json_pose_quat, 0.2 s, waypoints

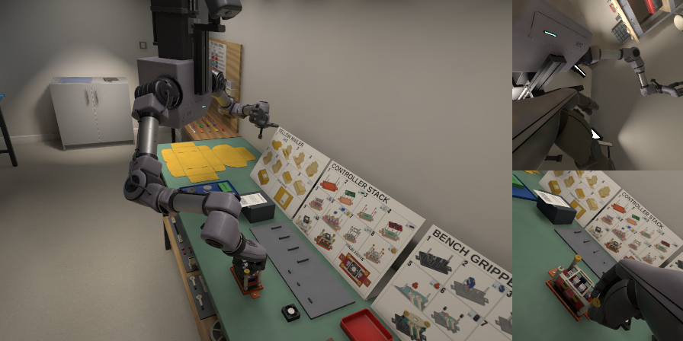R 505 -490 87, 1 -1 -100, 54 84 -1, 12, tips 15 34 124, 22 61 125, 5 60 126, -11 40 65, -27 37 59. L 359 107 349, 74 -64 18, 65 65 -39, 96, tips 15 12 123, 26 -105 124, 5 -106 125, -16 -106 122, -40 -102 103. Base. Camera 694 -1106 727, -26 86 -44, 95 32 7
{"right": {"position": [0.505, -0.490, 0.087], "rotation": [0.004, 0.280, 0.960, -0.004], "gripper": 0.012, "thumb": [0.015, 0.034, 0.124], "index": [0.022, 0.061, 0.125], "middle": [0.005, 0.060, 0.126], "ring": [-0.011, 0.040, 0.065], "little": [-0.027, 0.037, 0.059]}, "left": {"position": [0.359, 0.107, 0.349], "rotation": [0.652, 0.097, 0.632, -0.408], "gripper": 0.096, "thumb": [0.015, 0.012, 0.123], "index": [0.026, -0.105, 0.124], "middle": [0.005, -0.106, 0.125], "ring": [-0.016, -0.106, 0.122], "little": [-0.040, -0.102, 0.103]}, "base": [0.000, 0.000, 0.000]}

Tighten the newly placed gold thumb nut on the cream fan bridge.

{"right": {"position": [0.505, -0.489, 0.088], "rotation": [0.000, 0.165, 0.986, -0.001], "gripper": 0.000, "thumb": [0.015, 0.037, 0.124], "index": [0.022, 0.060, 0.125], "ring": [-0.011, 0.040, 0.066], "little": [-0.027, 0.038, 0.060]}}
